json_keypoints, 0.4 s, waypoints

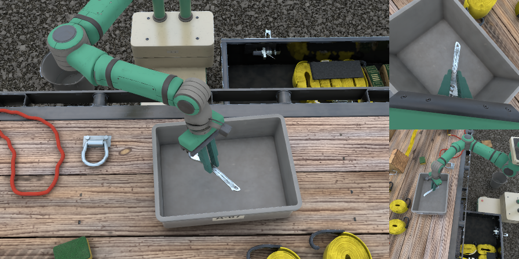R 702 165 531, 26 18 -95, 70 -71 6, 17. Camera 1189 126 1675, -47 -1 -88, 1 100 -1
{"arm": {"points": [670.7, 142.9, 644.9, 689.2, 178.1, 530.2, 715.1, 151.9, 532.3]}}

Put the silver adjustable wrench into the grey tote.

{"arm": {"points": [672.9, 144.0, 578.6, 693.8, 176.8, 464.6, 707.6, 161.7, 464.6]}}
